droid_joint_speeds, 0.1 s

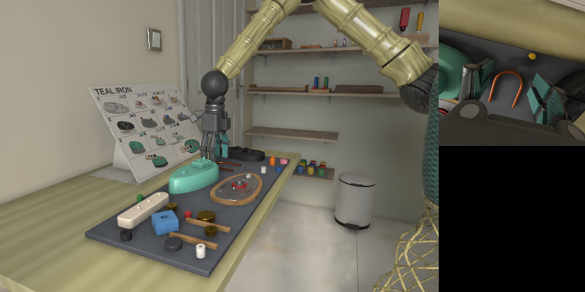R joints 139 23 13 103 -38 -44 60, 745 -288 44, 0 0 -100, -57 -82 0, 77. Torso joints 510. Camera 830 582 306, -11 -96 -25, -99 12 0

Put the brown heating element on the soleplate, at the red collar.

[-0.04, -0.02, -0.01, 0.00, -0.01, 0.05, 0.01, 0.31, -0.001]
